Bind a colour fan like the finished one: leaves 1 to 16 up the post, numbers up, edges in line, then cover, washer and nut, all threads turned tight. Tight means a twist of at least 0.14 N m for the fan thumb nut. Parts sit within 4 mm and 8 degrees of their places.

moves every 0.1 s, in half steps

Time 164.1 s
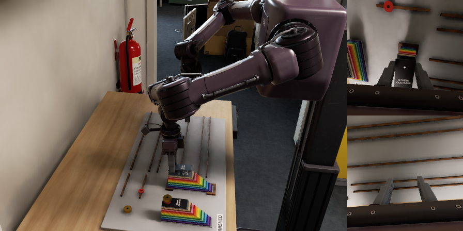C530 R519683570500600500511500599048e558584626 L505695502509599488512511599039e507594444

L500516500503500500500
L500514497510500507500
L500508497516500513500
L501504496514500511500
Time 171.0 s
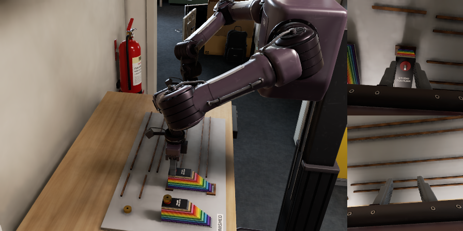C530 R519683570500600500511500599048e558585626 L505697501500600499512501599034e509596435

L484458485
L461472462e495472473
L437498441e501476465
L426520433e505488466
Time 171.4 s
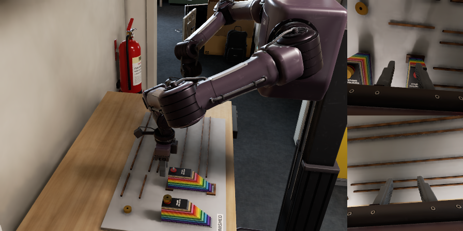C530 R519683570500600500511500599048e558584626 L497692494500600499512501599041e508590429

L427534432e507498476
L430538434e505502486
L430540437e504506496
L430540437e504508501
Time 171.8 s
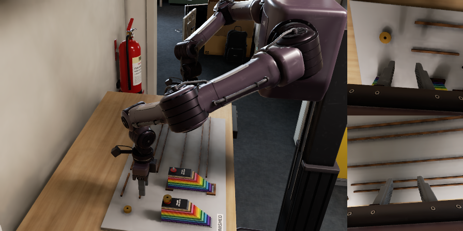C530 R519683570500600500511500599048e558585626 L478702478501600499512501599041e510591425

L434536441e500510511
L447530451e500508514
L464520465
L483508483
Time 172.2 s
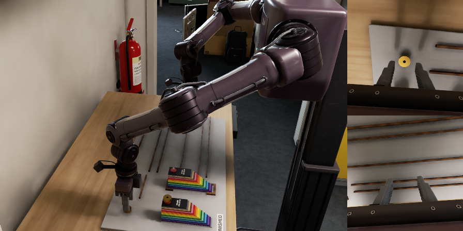C530 R519683570500600500511500599048e558585626 L467708468501600499512501599041e510593427

hold
hold
hold
hold
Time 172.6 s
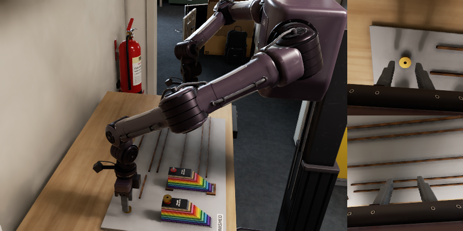C530 R519683570500600500511500599048e558585626 L467708468500600499512501599041e510593427

L501522499
L503542500
L504532499
L501512499
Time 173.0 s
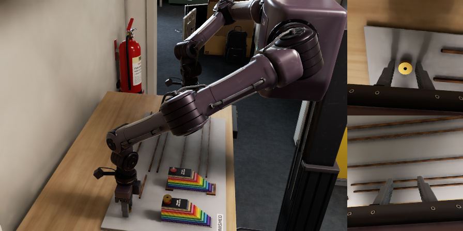C530 R519683570500600500511500599048e558585626 L467714468500600499512501599041e510596431

L503502500
hold
L503498500501500501477
hold
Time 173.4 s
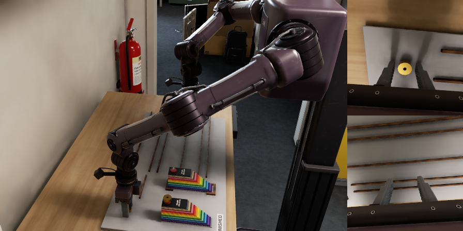C530 R519683570500600500511500599048e558585626 L467715468500600500512500599041e510597431

hold
hold
hold
hold
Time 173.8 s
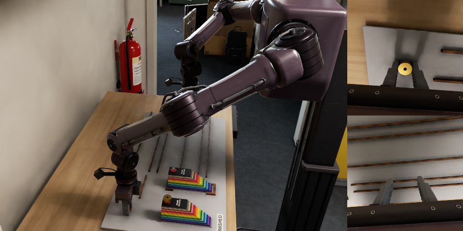C530 R519683570500600500511500599048e558585626 L467715468500600500512500599026e511597430

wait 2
L503494497
L503476497
L506454503
L526442519
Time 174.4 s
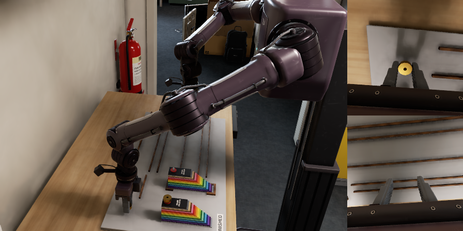C530 R519683570500600500511500599048e558585626 L468710469500600500512500599026e510594427

L549442539e496472482
L561450552
L567458557
L569462559
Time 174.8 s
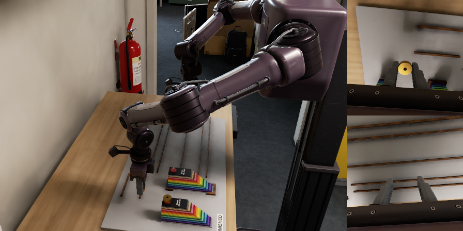C530 R519683570500600500511500599048e558585626 L480699479499600500512500599026e510590424

L571464559
L573466560e490498524
L571470559
L567480554
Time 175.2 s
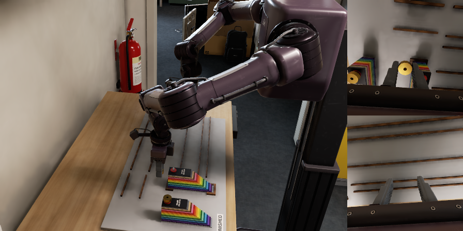C530 R519683570500600500511500599048e558585626 L495691493499600500512500599026e508590428

L560492550
R501498499 L544504535
L526512519
L511512506
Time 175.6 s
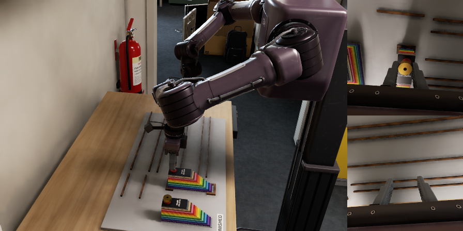C530 R519683570500600500511500599048e558585626 L505692501500600500512500599026e508593434

L503506500
L500506497
L503508497
L501504499500500500500
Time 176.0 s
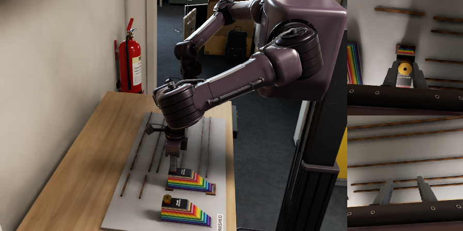C530 R519683570500600500511500599048e558585626 L505694502500600500512500599026e508594434

L501500499
hold
hold
L503500497
L503502497500502500500
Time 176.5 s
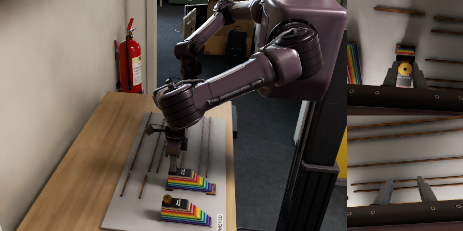C530 R519683570500600500511500599048e558585626 L505694502500600500512500599026e508594434

L501502499500514500500
L501500499500530500500e493488510
L501500499500560500500
L501500499500588500500
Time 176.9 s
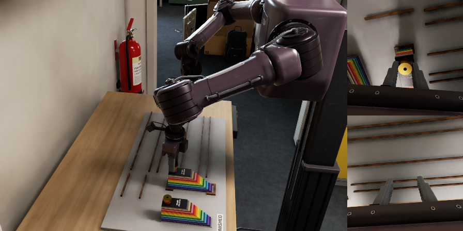C530 R519683570500600500511500599048e558585626 L505694502500600500545500589026e507592435

L501500499500598500500e487472519
L503500500500602500500
L503500500500602500500
L501500499500602500500e489470523
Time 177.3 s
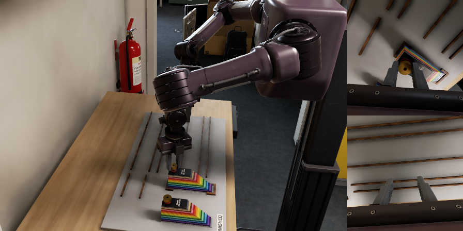C530 R519683570500600500511500599048e558585626 L505694502500600500595500532026e505586439

L501500499500602500500
L503500500500602500500
L503500500500600500500e492472528
L501500499499600499500e495480517
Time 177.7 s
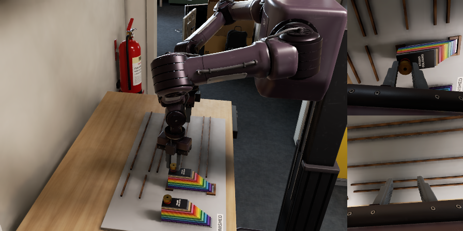C530 R519683570500600500511500599048e558585626 L505694502500600499590500456026e502579443

L501500499500602500500e499496510
L501500499500602500500e500500503
L501500499500602500500e501506499
L501500499500602500500e500502503
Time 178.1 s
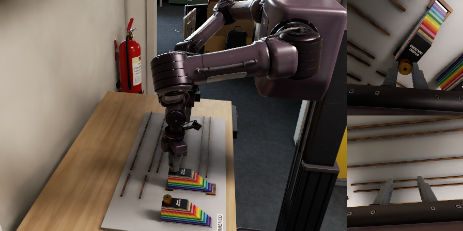C530 R519683570500600500511500599048e558584626 L505694502500600499541500409026e502578444

L501500499500600500500e500502503
L501500499499600499500e501508499
L501500499499602499500e500502503
L503500497501602499500e500500503
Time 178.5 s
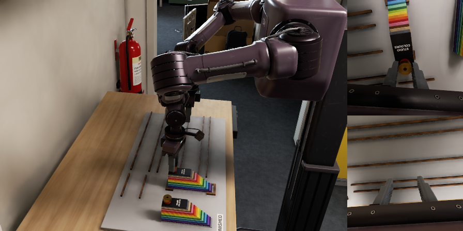C530 R519683570500600500511500599048e558585626 L505694502500600499456499410026e502578444

L503500497501602499500e500500500
L501500499500602500500e500500503
L501498499500602500500e500502503
L501498499500602500500e500502503
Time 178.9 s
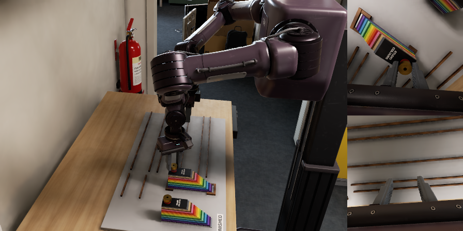C530 R519683570500600500511500599048e558585626 L505694502500600500406500467026e502578444

L501498499500602500500e499494507
L501498499500602500500e500500503
L501498499500600500500e501506499
L501498499500600500500e500500503
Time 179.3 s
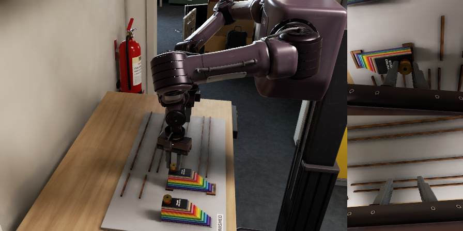C530 R519683570500600500511500599048e558584626 L505694502500600500410500543026e502578444

L501498499500602500500
L501498499500596500500
L501498499500558500500
L501498499500520500500
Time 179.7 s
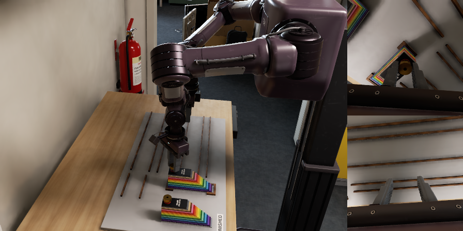C530 R519683570500600500511500599048e558584626 L505694502500600500446500584026e502574447

hold
hold
L501498499500498500510
L501498499500498500508
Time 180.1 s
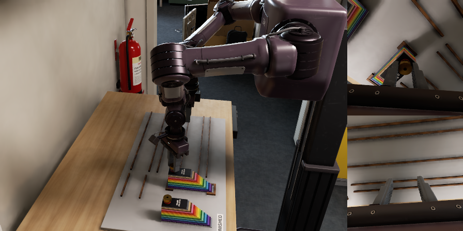C530 R519683570500600500511500599048e558584626 L505694502500600500446500584026e502574447

L501498499500500500500
hold
hold
hold
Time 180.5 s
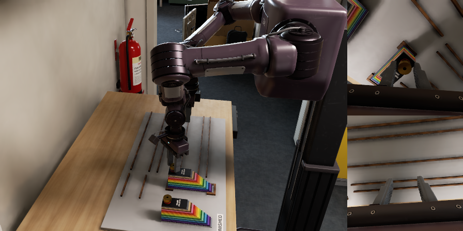C530 R519683570500600500511500599048e558584626 L505694502500600500446500584034e502574447

L503500497500498500500
L503500497500486500500
L500498497500470500500
L500498497500440500500
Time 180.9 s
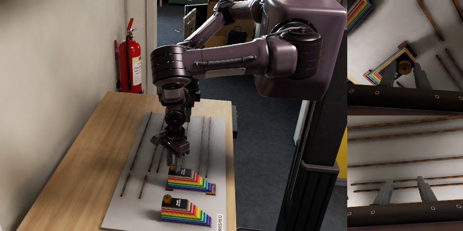C530 R519683570500600500511500599048e558584626 L505694502500600499432500573034e502575447

L503500497500412500500
L503500497500400500500
L501500499501398501500
L501500499500398503500
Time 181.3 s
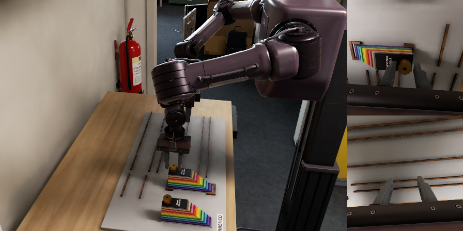C530 R519683570500600500511500599048e558584626 L505694502500600500401500516034e503582441

L503498497499398501500
L503498497500398500500
L501500499500398500500
L501500499500400500500
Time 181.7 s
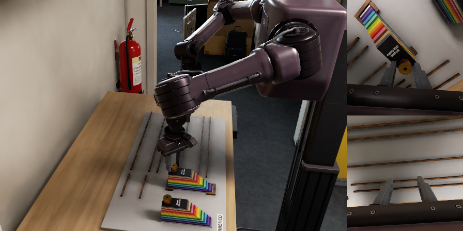C530 R519683570500600500511500599048e558584626 L505694502501600499425500434034e506589437

L501498499501400501500
L501498499500398503500e510522493
L503500497499398501500
L501500499500398500500
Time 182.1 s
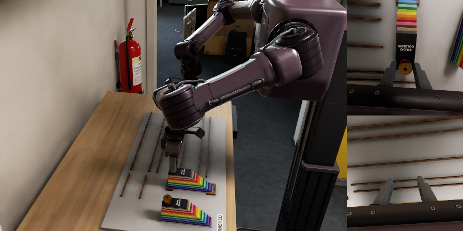C530 R519683570500600500511500599048e558584626 L505694502500600499494499400034e509595435

L501500499500398500500
L503498497500398500500
L501498499500398503500
L501500499500398503500
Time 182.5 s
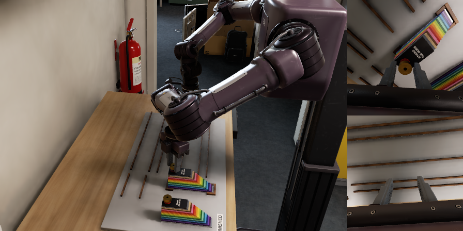C530 R519683570500600500511500599048e558584626 L505694502500600500566500425034e512601432

L501500499500400500500e504508501
L501498499500400500500e497498503
L501498499500398500500e500504503
L503500500500398500500e500502503
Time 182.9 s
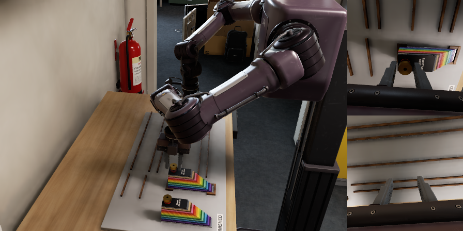C530 R519683570500600500511500599048e558585626 L505694502500600499600500494034e513603432

L501498499500398500500e500500503
L501498499500398503500e499498501
L503500497499398501500e500500503
L501498499500398500500e499498501
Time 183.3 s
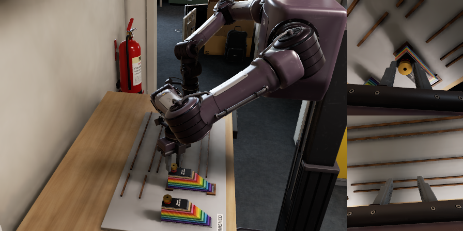C530 R519683570500600500511500599048e558584626 L505694502500600499575501566034e513603432

L501498499501404501500
L501500499500442500500
L503500497500480500500
hold
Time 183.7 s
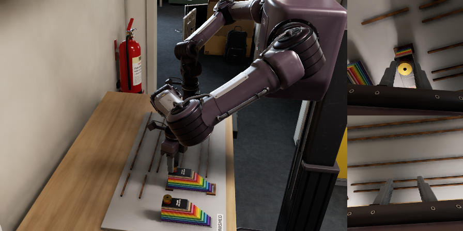C530 R519683570500600500511500599048e558585626 L505694502500600499546501589034e514604432

hold
L501498499500502500486
hold
hold
hold
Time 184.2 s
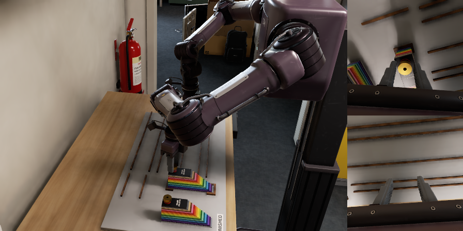C530 R519683570500600500511500599048e558585626 L505694502500600499547501588030e514604432

hold
hold
L503498500500502500500
L503498500500512500493
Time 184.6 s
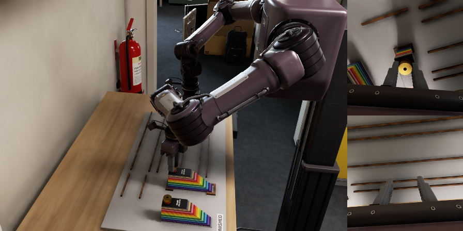C530 R519683570500600500511500599048e558585626 L505694502500600499549501587025e514604432

L501500499500530500504e492488503
L501500499500560500500
L501500499500588500500
L503500500500600500500
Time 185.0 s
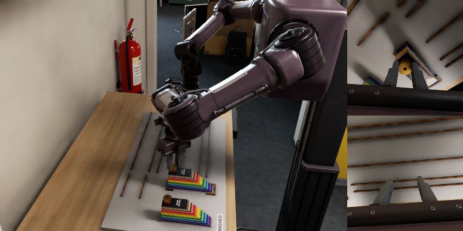C530 R519683570500600500511500599048e558585626 L505694502500600499586501551025e512601433

L503500500500602500500e485474510
L503500500501602499500
L503500500501602499500
L503500500500602500500
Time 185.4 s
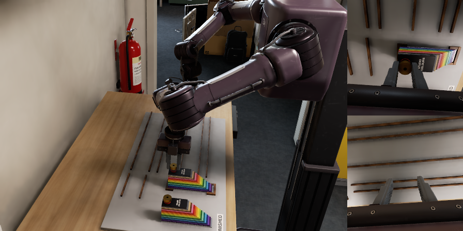C530 R519683570500600500511500599048e558585626 L505694502500600500597500475025e509595434

L503500500500602500500e485470516
L503500500500602500500
L503498500500602500500
L503498500499602499500
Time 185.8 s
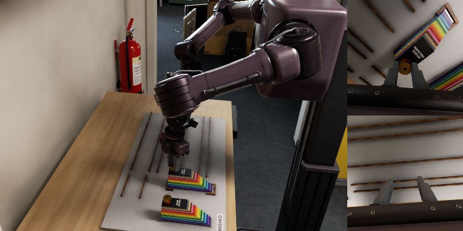C530 R519683570500600500511500599048e558585626 L505694502500600499551499414025e506589437

L504500499501602499500e487466519
L503500497501602499500
L504498499500602500500
L503498500500602500500
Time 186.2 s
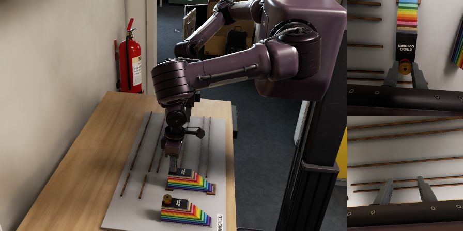C530 R519683570500600500511500599048e558585626 L505694502500600500475500403025e503582441

L501498499499602499500
L501498499500602500500e496484516
L501498499500602500500e500500503
L501498499500600500500e500500503
